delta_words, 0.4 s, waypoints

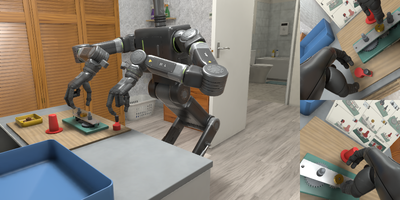R -302 255 995, 0 100 0, -83 0 -56, 46, tips 15 16 124, 24 77 125, 6 77 125, -10 41 64, -21 39 58. L -132 275 955, 0 100 0, 77 0 64, 44, tips 15 -17 124, 24 -76 126, 6 -76 125, -10 -40 66, -21 -39 60. Base. Camera 361, -1 24 97, 100 3 0

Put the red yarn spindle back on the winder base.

R left 96 up 1 near 52 ccw 3 open 1t500500500i500500500m500500500r500500502l500500502 L left 12 down 3 near 12 ccw 8 open 1t500500500i500500500m500500500r500500500l500501500 B500500500
